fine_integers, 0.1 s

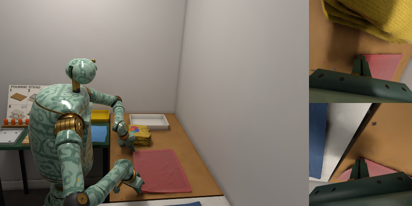R 398 -225 21, 42 25 -87, -68 73 -12, 3. L 402 179 19, 45 12 -88, 89 -1 46, 3. Base. Camera 246 -1241 878, 18 92 -34, 98 -17 7
39766,-22511,2122,-10042,24363,1005,325,40157,17923,1924,19858,20157,6080,278,0,0,0

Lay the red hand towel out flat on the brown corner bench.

39731,-22531,2117,-10062,24380,985,536,40078,17978,1727,19920,20194,6021,62,4,10,2
